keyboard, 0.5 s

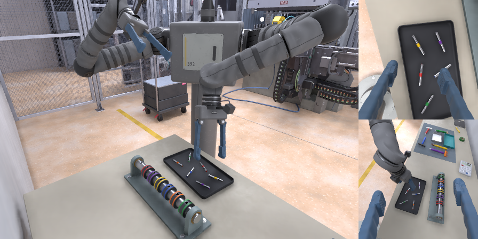R -79 106 744, 57 55 -61, -54 -31 -78, 124. L 96 419 610, -3 94 -35, -95 -13 -27, 75. Camera 480, -1 43 90, 100 1 0

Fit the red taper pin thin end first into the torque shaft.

L> a8 f24 s13 i16 q2 l2 x62
